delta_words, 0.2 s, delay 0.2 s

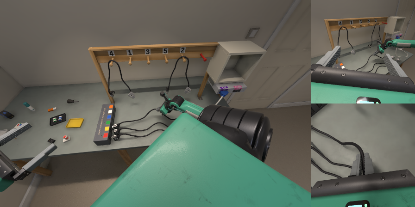R 22 681 541, -51 77 38, 53 -7 85, 8. L -354 332 155, 49 7 87, 85 16 -49, 110. Camera 803, 0 75 66, 100 0 0

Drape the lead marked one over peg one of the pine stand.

R left 46 up 91 away 10 tipaway 5 ccw 4 tipright 3 close 8 L right 0
